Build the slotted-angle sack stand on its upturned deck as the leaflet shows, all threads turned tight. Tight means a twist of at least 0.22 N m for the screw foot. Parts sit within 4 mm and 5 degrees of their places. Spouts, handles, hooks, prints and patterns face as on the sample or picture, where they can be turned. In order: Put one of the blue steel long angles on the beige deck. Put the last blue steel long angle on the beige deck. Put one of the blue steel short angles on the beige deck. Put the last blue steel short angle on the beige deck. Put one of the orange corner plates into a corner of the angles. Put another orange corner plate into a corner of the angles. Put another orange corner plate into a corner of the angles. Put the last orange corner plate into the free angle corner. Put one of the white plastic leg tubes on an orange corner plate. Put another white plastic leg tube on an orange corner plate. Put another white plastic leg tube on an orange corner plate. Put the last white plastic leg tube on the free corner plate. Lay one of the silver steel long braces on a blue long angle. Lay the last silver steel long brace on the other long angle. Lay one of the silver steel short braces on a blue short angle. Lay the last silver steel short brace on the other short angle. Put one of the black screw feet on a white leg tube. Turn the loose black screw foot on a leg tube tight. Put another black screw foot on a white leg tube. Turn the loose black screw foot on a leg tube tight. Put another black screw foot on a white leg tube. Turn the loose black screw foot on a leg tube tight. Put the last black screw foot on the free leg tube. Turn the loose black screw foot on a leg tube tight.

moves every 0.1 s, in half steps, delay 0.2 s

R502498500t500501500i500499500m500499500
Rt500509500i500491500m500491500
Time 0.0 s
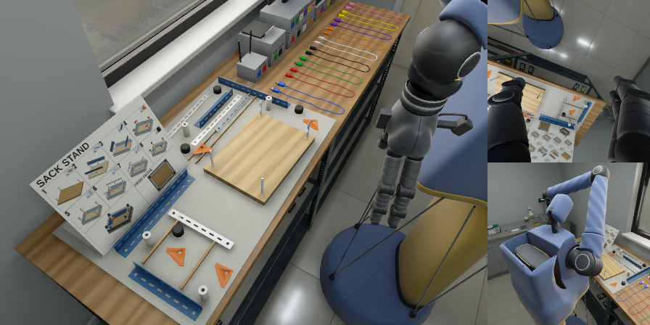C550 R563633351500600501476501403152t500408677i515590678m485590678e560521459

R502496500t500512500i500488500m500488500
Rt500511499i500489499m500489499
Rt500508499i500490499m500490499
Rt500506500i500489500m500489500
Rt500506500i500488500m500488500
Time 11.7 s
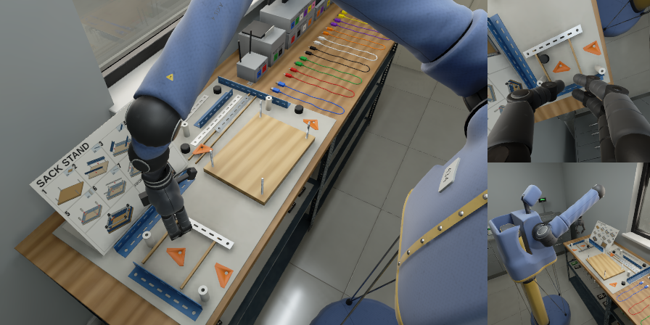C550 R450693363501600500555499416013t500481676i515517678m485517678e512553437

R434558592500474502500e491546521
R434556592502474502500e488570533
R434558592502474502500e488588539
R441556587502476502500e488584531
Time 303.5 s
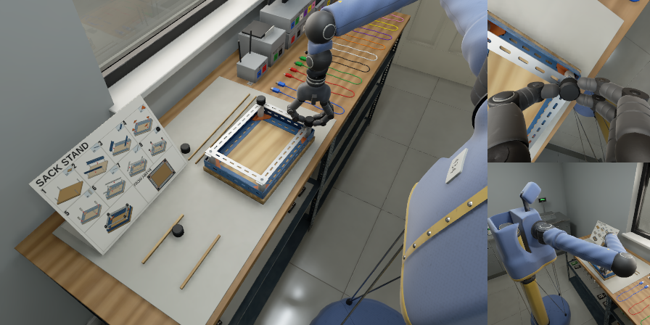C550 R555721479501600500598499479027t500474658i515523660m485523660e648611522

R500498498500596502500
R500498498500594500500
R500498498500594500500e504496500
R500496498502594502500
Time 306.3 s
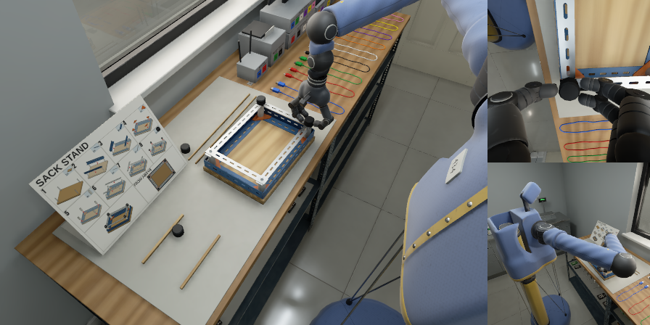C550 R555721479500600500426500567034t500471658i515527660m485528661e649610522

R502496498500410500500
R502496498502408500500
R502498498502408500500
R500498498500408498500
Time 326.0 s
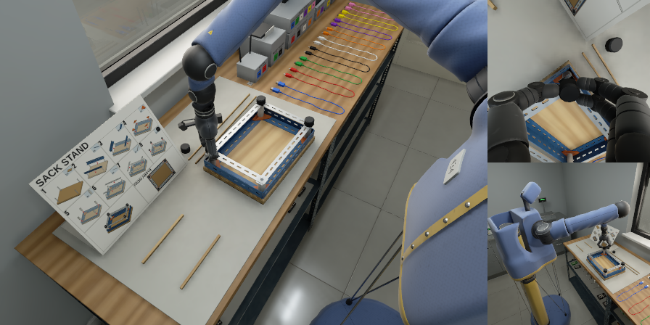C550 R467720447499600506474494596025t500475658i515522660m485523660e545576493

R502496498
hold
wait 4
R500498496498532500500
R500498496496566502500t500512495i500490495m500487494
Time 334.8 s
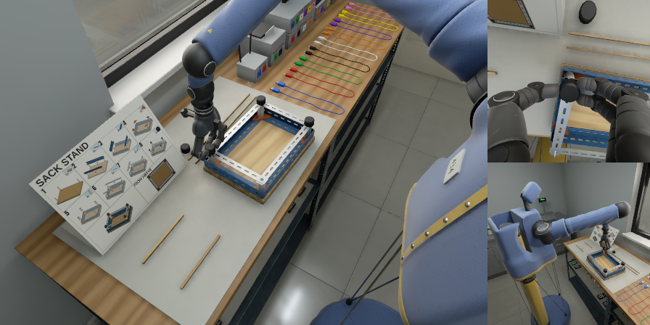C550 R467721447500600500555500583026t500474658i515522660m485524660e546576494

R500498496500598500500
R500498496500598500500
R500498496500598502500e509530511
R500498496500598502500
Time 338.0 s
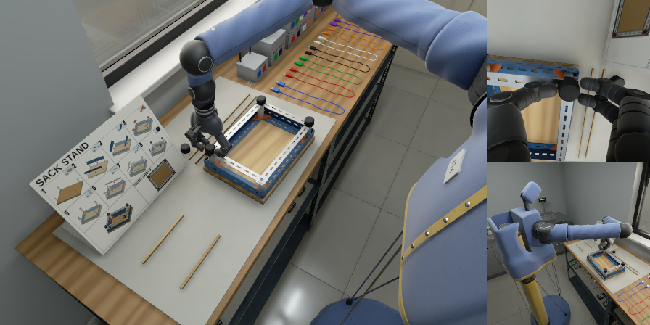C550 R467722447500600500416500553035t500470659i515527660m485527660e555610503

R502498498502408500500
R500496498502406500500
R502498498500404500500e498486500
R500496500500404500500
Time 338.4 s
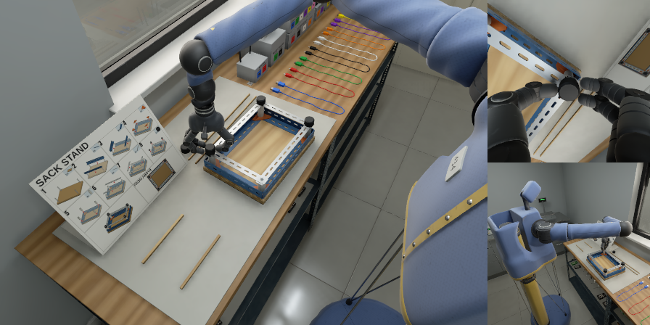C550 R467721447500600500400500507034t500471659i515527660m485527660e554607503

R500496498500406500500
R500494496500406500500e496482498
R502498498500406500500
R500496498502406500500
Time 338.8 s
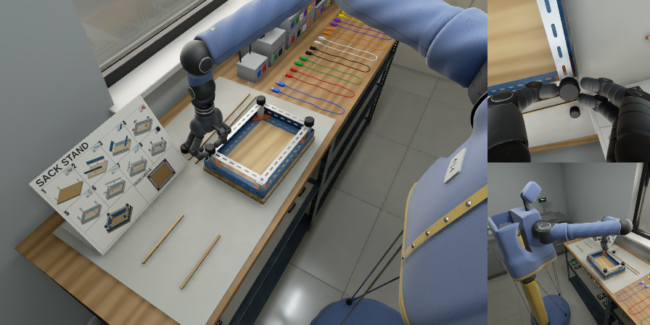C550 R467722447500600500426500432034t500471659i515527660m485527660e554603503

R500498498502406500500e494482496
R500496498500404500500
R500496498500404500500e494480496
R500496498500406500500
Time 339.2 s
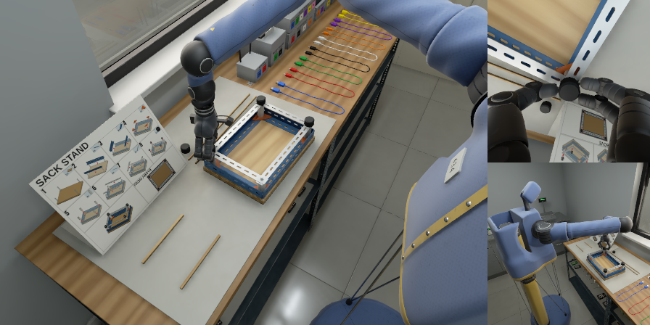C550 R467722447500600500489500401034t500471659i515527660m485527660e552599502

R500496496502406500500
R500498496502406500500e492482492
R500496496500404500500
R500496496500406500500e494480494
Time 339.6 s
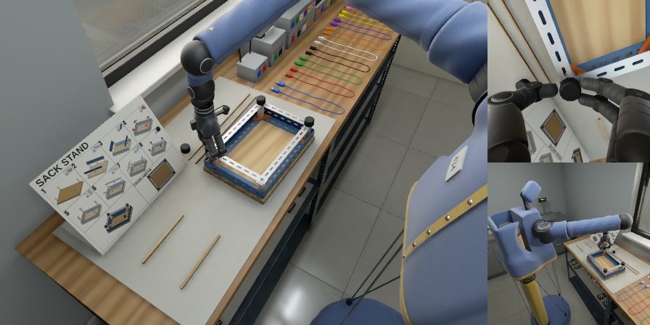C550 R467722447500600500558500418034t500471659i515527660m485527660e551594501

R500494496500406500500
R502496496500404500500
R502498496502404500500e491478489
R500498496502402500500
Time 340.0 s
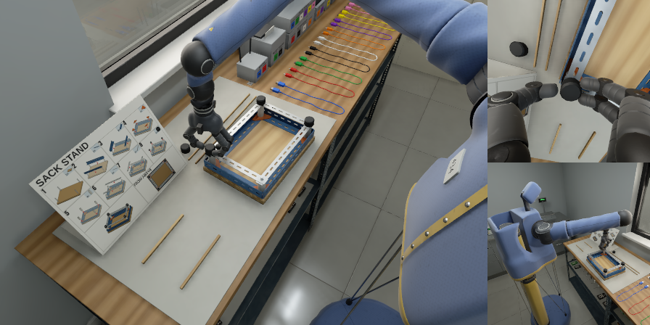C550 R466721447500600500597500477034t500471659i515528660m485527660e550588499

R500496496500402500500
R502496496500402500500e489474487
R502496496500400500500
R502496496500400500500
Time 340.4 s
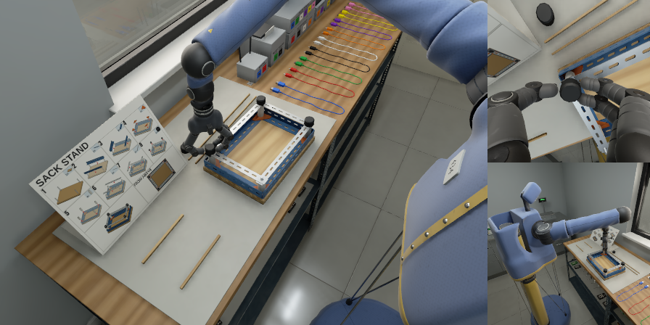C550 R466722447500600500587500549034t500471659i515528660m485527660e548583497

R502498498500402500500
R502496498500402500500e489472485
R502496498502400500500t500501500i500499500m500499500
R500496496502404502500t500505500i500495500m500495500
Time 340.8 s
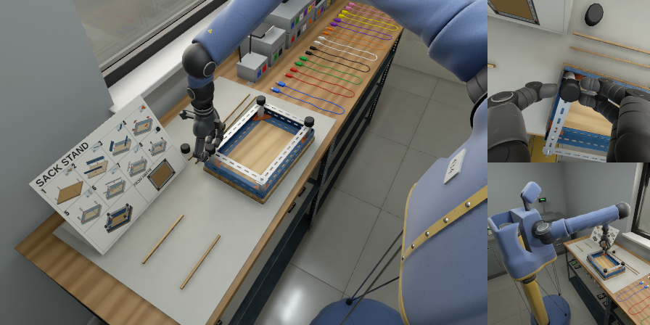C550 R467722447500600500530500595034t500471659i515528660m485527660e546577494

R502498496500410500500t500505500
R502496498500438500500t500504500i500495500m500499500
R502496498500472500500t500499500i500495500m500501500
R502498498500516500500t500499499i500495500e507528514
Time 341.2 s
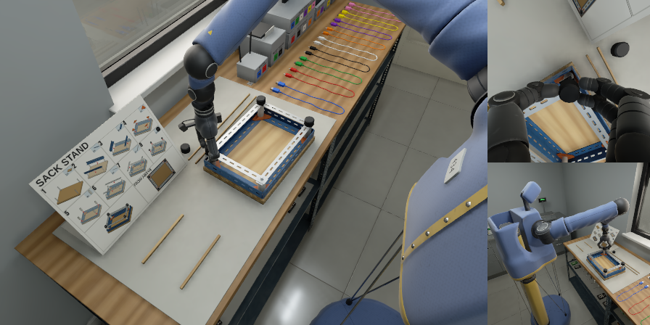C550 R467722447500600500459500591029t500473659i515524660m485525661e544570490

R500498498500556500500t500501498i500500499m500498499e515550525
R502498500500580500500t500504498i500499499m500496499
R502498498500592500500t500507497i500496497m500494497
R500496496500596500500t500508497i500494498m500494498
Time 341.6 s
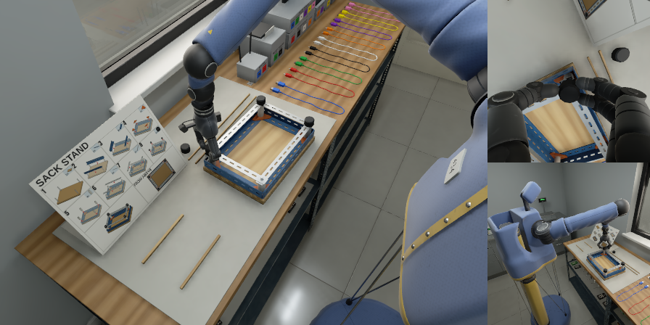C550 R467721447500600500466500594028t500473659i515520660m485526661e545574492

R502496496500596500500i500494497e507532514
R502496496500596500500i500493497m500494497
R502498496500596502500
R502496496500596502500m500493497e509530511
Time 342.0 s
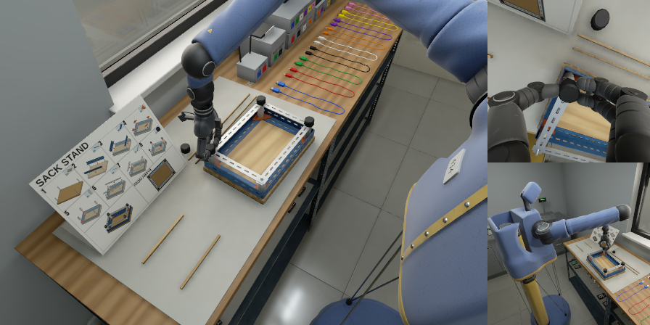C550 R466722447500600500535500594026t500474658i515521660m485524660e547581496

R500496496498596500500
R500496494498598500500
R500496494500596502500e506528508
R500498494500592502500
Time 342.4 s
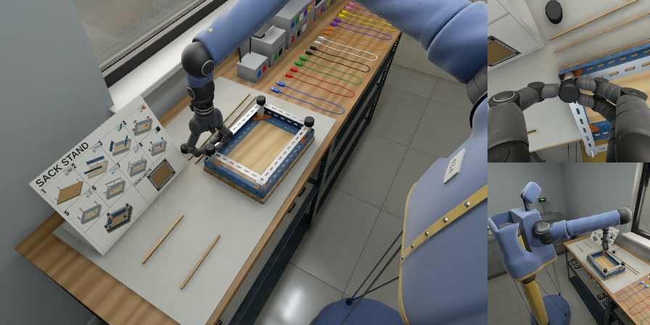C550 R467722448500600500589500546026t500474658i515521660m485524660e549587498

R498498494500588500500e500512502
R498496494500588500500
R496496494500592502500e504518504
R496498494500594502500
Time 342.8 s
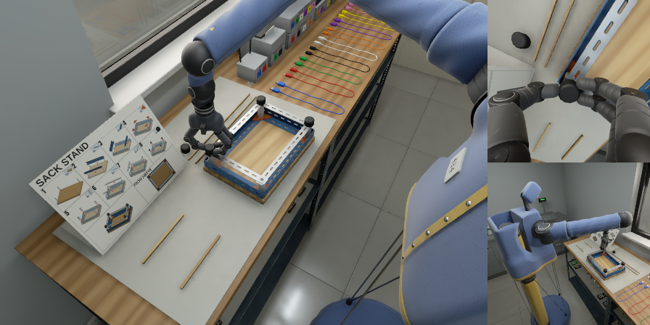C550 R467722448500600500599500486026t500474659i515521660m485524660e550591500

R496498496500596502500
R496496496500596502500
R496498496500596500500e502520502
R494498496500596500500
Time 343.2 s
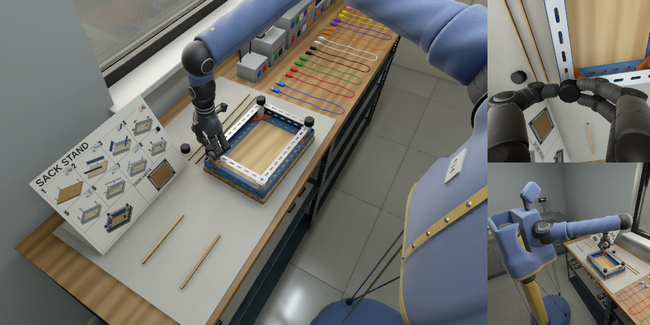C550 R467722448500600500560500420026t500475658i515522660m485525660e552595501

R494496498500596500500
R494496498500598502500e504522504
R496496498502598502500
R496498498502596500500
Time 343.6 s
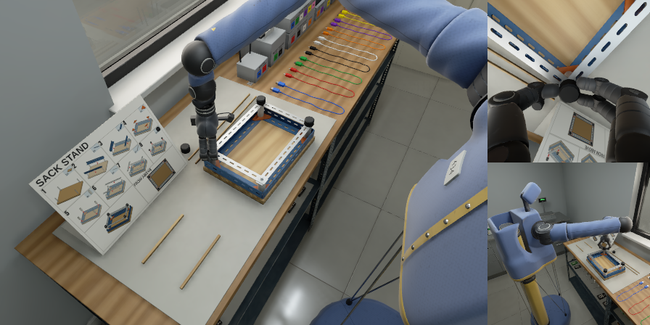C550 R468722447500600499491499400026t500475658i515522660m485524660e553600502

R496498500500596500500e502520502
R496496500500598500500
R496496502500598500500
R498498502500596500500
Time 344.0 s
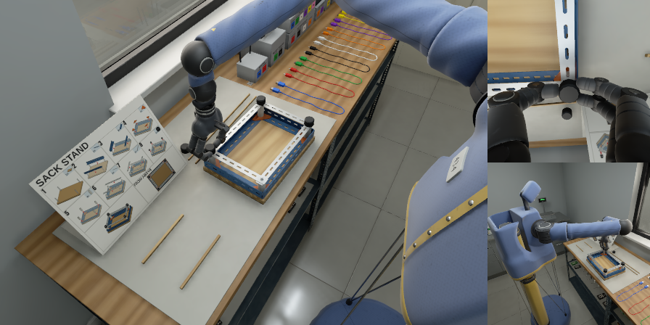C550 R468722447500600500427500432026t500474658i515521660m485524660e554604503

R498496502500596500500
R500496502500598500500e498512500
R500498502500596500500t500504499i500497499m500497499
R500496500500590500500t500501500i500501500m500501500
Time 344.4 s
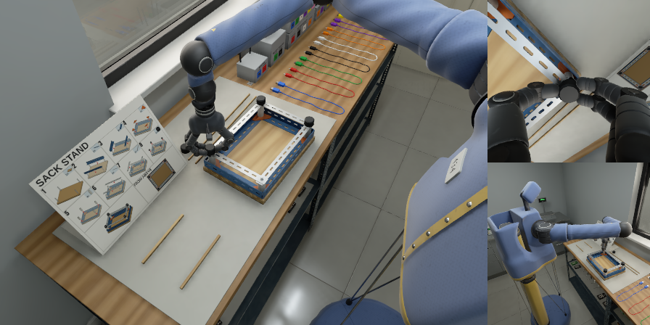C550 R467722446500600500400500498026t500474658i515521660m485524660e555609503

R502496500500568500500t500499500i500502500m500502500
R502498502500532500500t500497500i500503500m500503500
Rt500497500i500504500m500503500e482428491
R500496498500500500500m500502500
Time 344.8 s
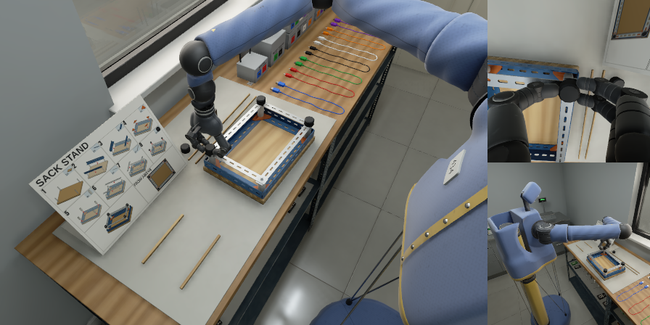C550 R467722447499600500419500558028t500473659i515522660m485525660e555612504

R500496496e481428489
hold
hold
R502496496500468500500e492468498
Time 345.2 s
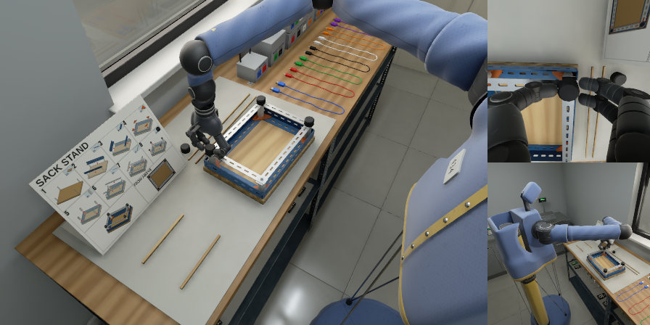C550 R467722447500600500421500561034t500470659i515525660m485528660e555612504

R502496498500434500500i500501500e490456497
R500496498502416500500i500502500
R502498498500408500500t500501500
R500498498500406500500e498484498
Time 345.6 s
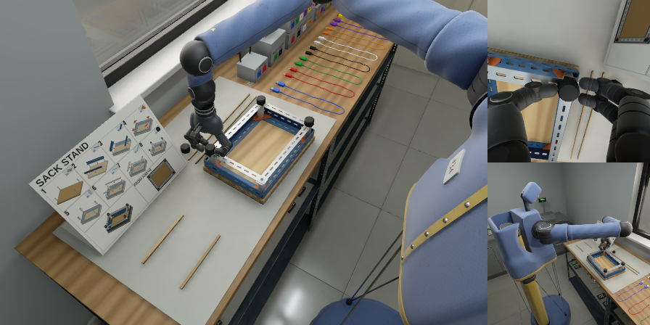C550 R467722447500600500412500547034t500470659i515526660m485528660e554607503

R500496500500404500500
R500496498502404500500
R500494498500404500500e494480498
R502498498500404500500
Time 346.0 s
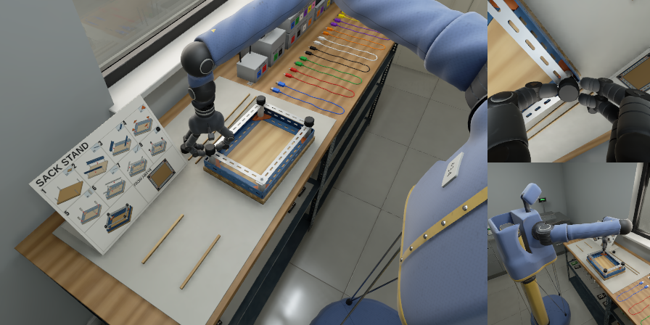C550 R467722447500600500402500480034t500471659i515527660m485528660e554603503

R500496498502404500500
R502500498502404500500e492484494
R498494498500404500500
R500496498500404500500
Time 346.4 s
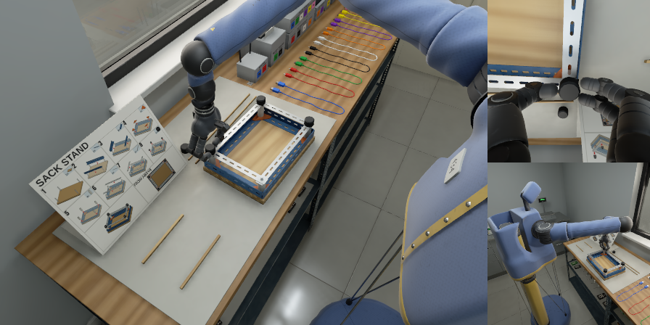C550 R467722447500600500449500414034t500471659i515528660m485528660e553599502

R500496496500406500500e492480494
R500498496502410500500
R500496496502412500500
R500498496500412500500
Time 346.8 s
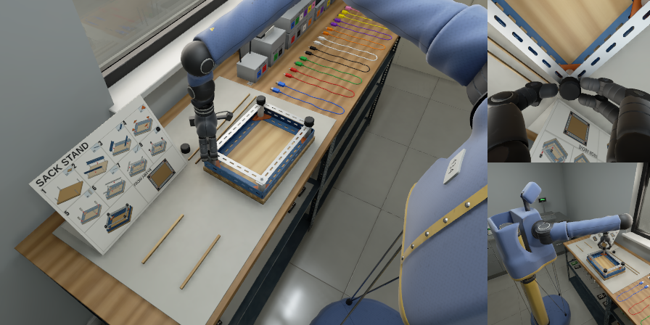C550 R467722448500600500519500402034t500471659i515528660m485528660e551594501

R500496498500410500500
R502496498500406500500
R500496496500404500500
R500498496502404500500
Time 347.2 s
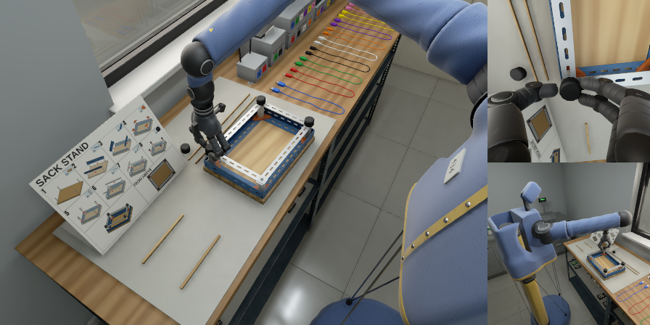C550 R466722447500600500576500435034t500471659i515528660m485528660e550590499

R500496496502404500500
R502496496500404500500e493476490
R502496496500404500500
R502496496500404500500
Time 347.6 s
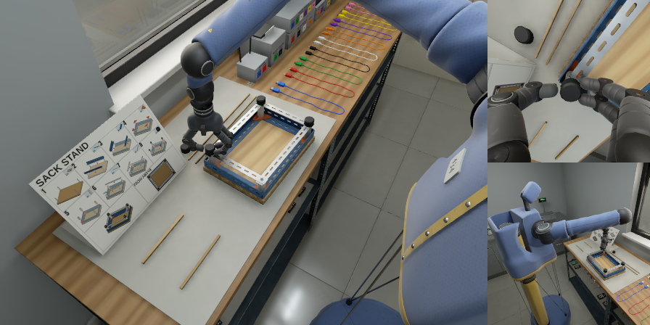C550 R466722447500600500600500503034t500471659i515528660m485528660e548586498

R500496496500404500500e489474487
R502498496500404500500
R502496496502402500500
R502498496502400500500e489474485
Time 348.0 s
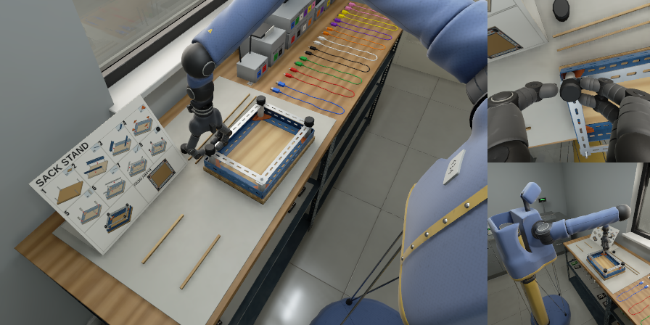C550 R466722447500600500573500569034t500471659i515528660m485528660e546579495

R500496498500400500500
R502496498500402500500t500505500i500496500m500496500
R502496498500406500500i500495500m500495500e491474483
R502496498500416500500t500500499i500495500m500495500
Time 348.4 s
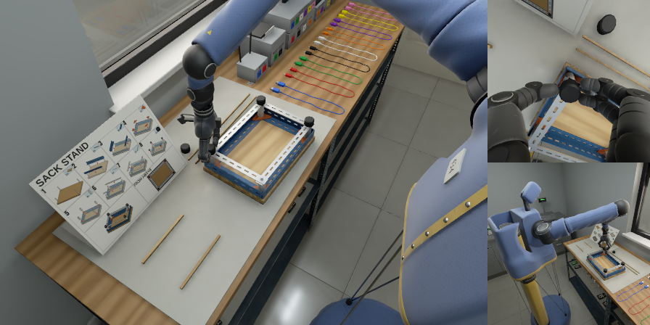C550 R466722447500600500505500600034t500471659i515528660m485528660e544572491

R502496498500450500500t500499499i500495500m500500499
R502496498500488500500i500495500
R502498498500532500500i500495500m500501500e507528516
R502498498500566500500t500502499i500499499m500498500
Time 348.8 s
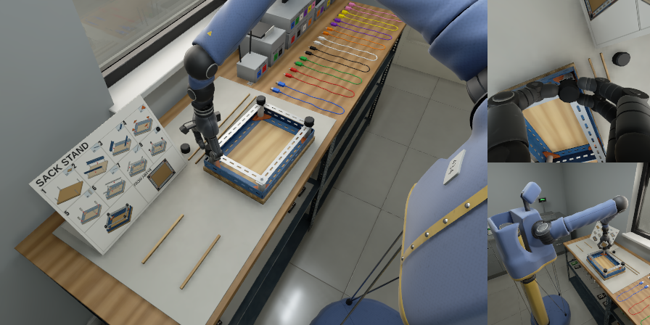C550 R467722447500600500450500587029t500472659i515522660m485524660e542567488

R502498498500586500500t500505498i500498498m500496499
R502498496500596500500t500508497i500496497m500494498
R502498496500598500500i500494497
R502498496500600500500e507534514
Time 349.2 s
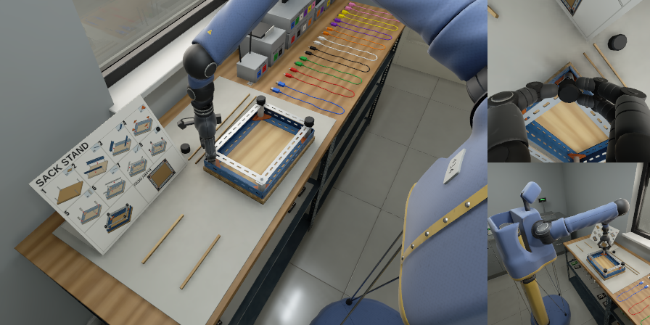C550 R466722447500600500489500599027t500473658i515521660m485524660e544573492

R500498496500600500500m500494497
R500498494500598502500
R500496494500600502500e509534513
R500498494498600500500
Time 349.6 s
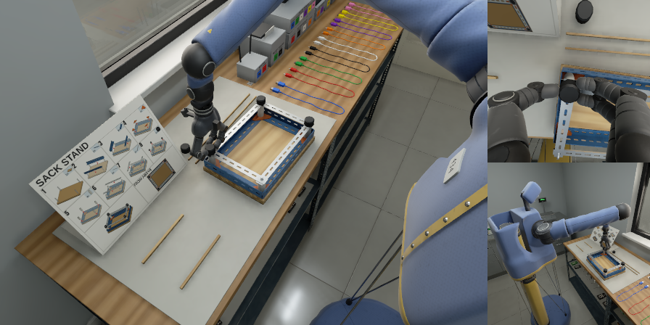C550 R466722447500600500560500580026t500474658i515521660m485524660e546580495

R500498494498598500500
R498496494500598502500e507528510
R498496494500600502500
R498498494500600500500
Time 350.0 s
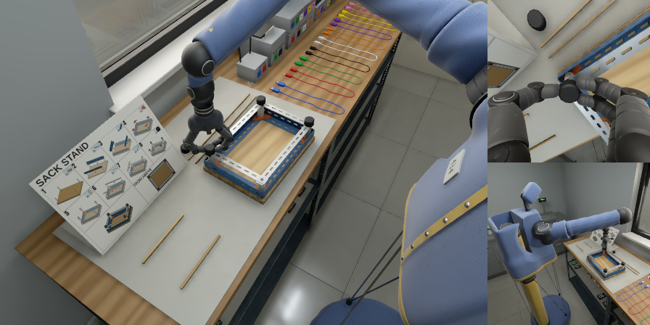C550 R467722448500600500598500518026t500474658i515521660m485525660e549586498

R498498494500600500500e504528506
R496498494500598502500
R496498494500598502500
R494498494500596500500e504526504
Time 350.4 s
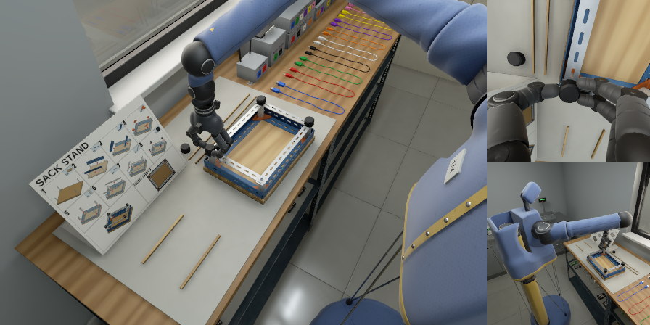C550 R467722448500600500584500446026t500475658i515522660m485525660e551592500

R494498496500596500500
R494496496500596502500
R494496496500596502500e502520504
R494498498500594500500
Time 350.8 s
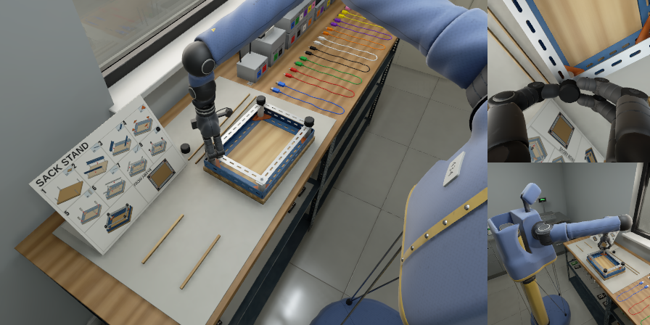C550 R468722448500600500527500404026t500475658i515522660m485525660e552597501

R494498498500594500500
R494496500500596500500
R494496500500596500500e502518502
R496496500502596500500
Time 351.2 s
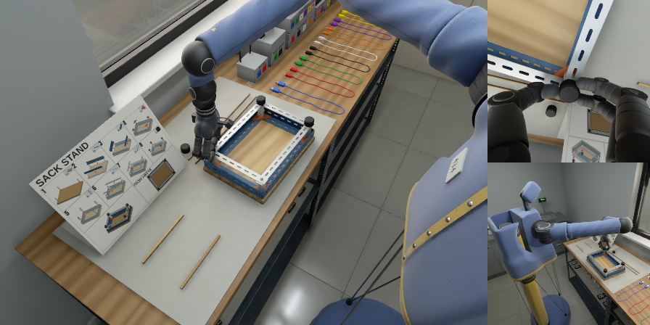C550 R468722447500600500458500409026t500474658i515521660m485524659e554602503

R496496502502596500500
R496498502500596500500
R498498502500596500500
R498498502500596500500t500505499i500495498m500495499
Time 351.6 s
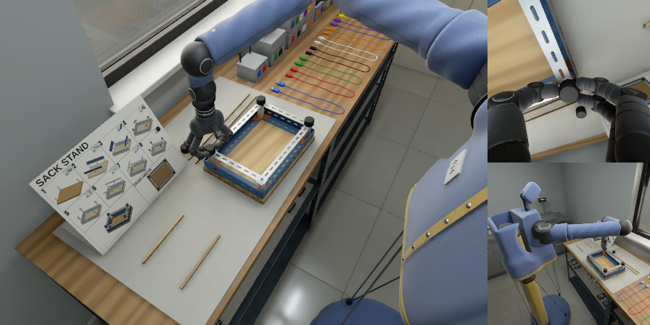C550 R467722447500600500408500460026t500474658i515521660m485524659e554606503

R500498502500592500500t500502499i500498499m500498499e494474498
R500498502500586500500t500499500i500501500m500501500
R500496500500558500500t500498500i500502500m500502500e492460496
R502498500t500497500i500504500m500504500
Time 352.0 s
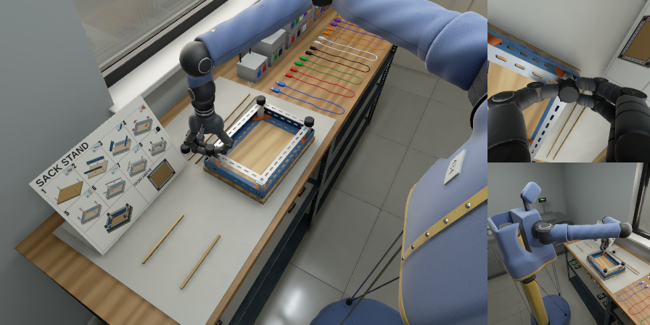C550 R467722446500600500402500522026t500474658i515520660m485524660e554607503

hold
R502498498500500500500m500501500
R500494496500498500500t500501500i500504500
R502496496500474500500i500503500
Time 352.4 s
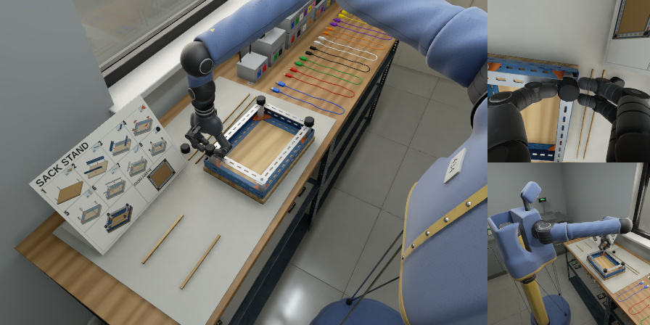C550 R467722447500600500415500553032t500470658i515523660m485526660e553602502

R502498498500442500500m500501500
R502498500502418500500e496484498
R502496498502406500500
R500496498500404500500e494480496
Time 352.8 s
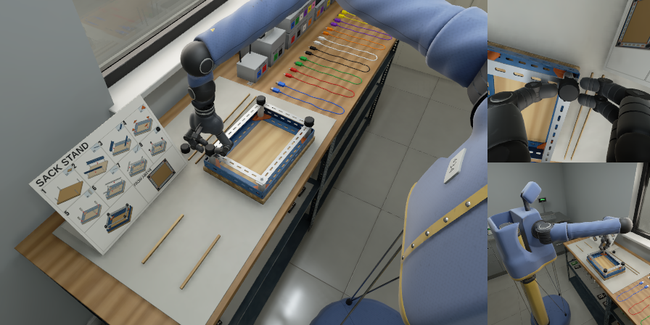C550 R467722447500600500406500534034t500471658i515527660m485527659e553601502

R500498498500404500500
R500494498500404500500
R502498498500402500500e494480494
R500496498502402500500
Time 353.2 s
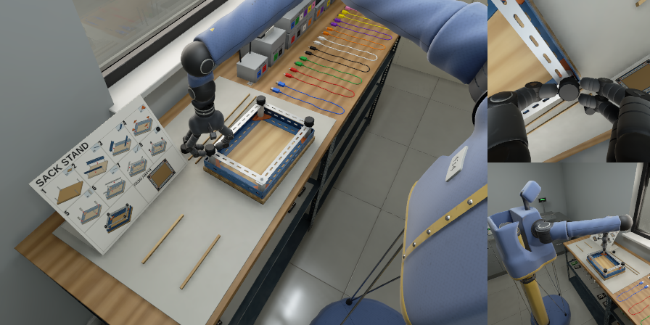C550 R467722448500600500407500463034t500471658i515527660m485528660e552596501

R500494496502404500500
R498494496500404500500e492478492
R500498498500402500500
R500496498500402500500
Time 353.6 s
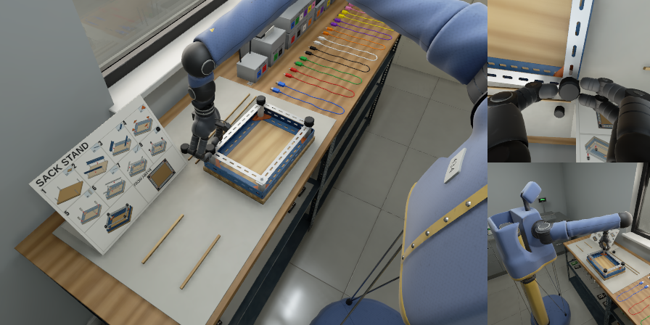C550 R467722447499600500456500410034t500471658i515527660m485528660e551591500

R500496498502402500500e491476489
R500498498502402500500
R500496496502404500500e491476489
R500496496500404500500
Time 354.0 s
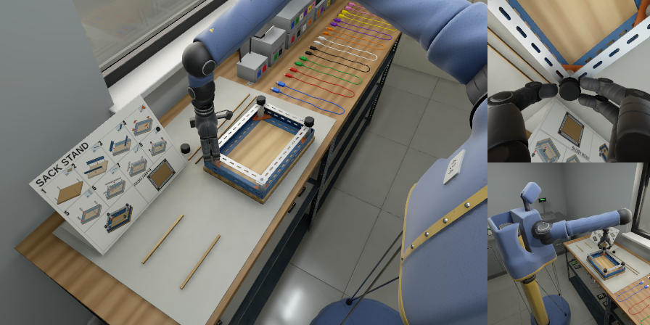C550 R467722448500600500529500404034t500471658i515527660m485528660e549585498

R500496496500402500500e489474487
R500498496500402500500
R500496496502404500500
R502498498502404500500e487476483
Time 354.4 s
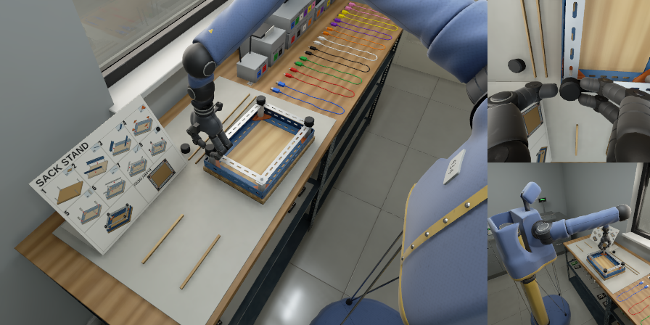C550 R467722447500600500586500449034t500471658i515527660m485528660e547579495

R500496496500402500500
R500494496500404500500e487472481
R502496496500404500500
R502496496500402500500t500503500i500498500m500498500
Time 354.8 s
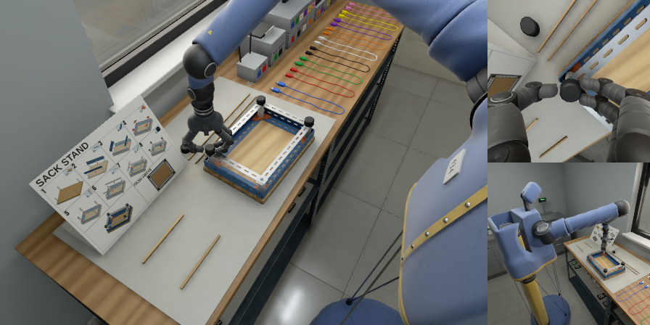C550 R466722447500600500598500520034t500471658i515527660m485528660e544573491

R502498496502406500500t500505500i500495500m500496500e498508502
R502496498502416500500t500505500e514544527
R502498500500446500500i500495500m500501500e516546527
R502500498500478500500t500500499i500499499m500499499
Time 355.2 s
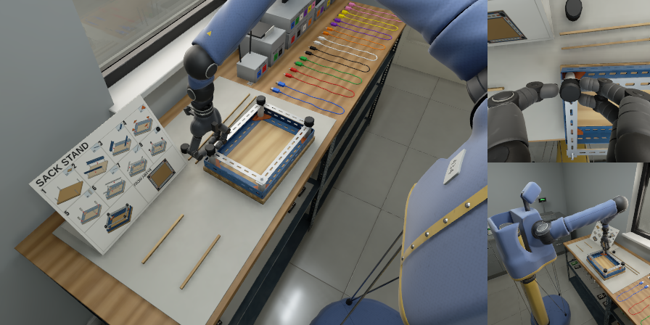C550 R466722447500600500560500580030t500473658i515526660m485527660e543569489

Rt500507496i500494497m500493497
Rt500515492i500489494m500487494
R502496496500504500500t500514493i500489495m500488495
R502496498500526500500t500512495m500488496e513542521
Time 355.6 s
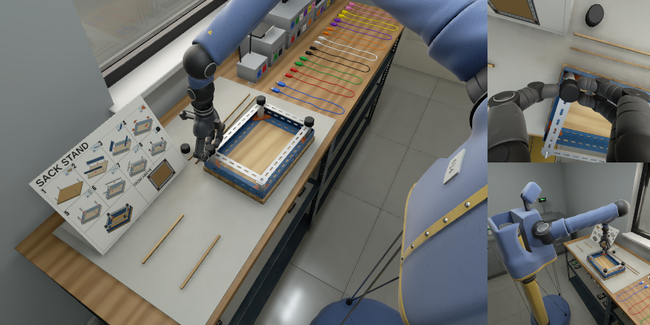C550 R466722447500600500538500593028t500474658i515523660m485526659e545574492

R502496498500556500500t500514494i500488495m500487495
R502496498498580502500t500515492i500486494m500485494
R502498498498594502500t500517491i500485493m500483493
R502498498500600500500
